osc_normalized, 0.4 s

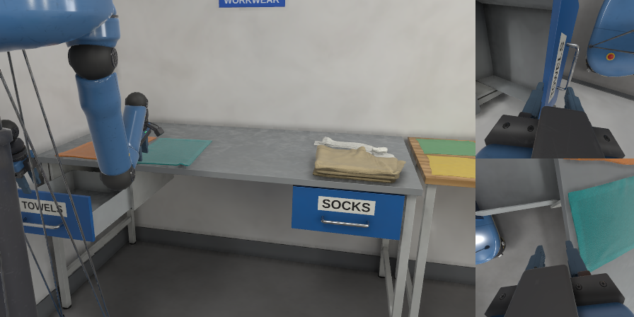R 525 -91 852, 33 16 -93, 94 0 33, 43. L 282 211 784, 33 0 -94, -94 0 -33, 44. Base. Camera -899 -855 1319, 92 25 -30, 26 -97 0

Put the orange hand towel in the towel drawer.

[0.181, 0.160, -0.021, 0.008, 0.080, -0.002, 0.07, 0.409, 0.026, 0.143, -0.042, 0.050, -0.017, 0.07, 0.000, 0.000, 0.000]
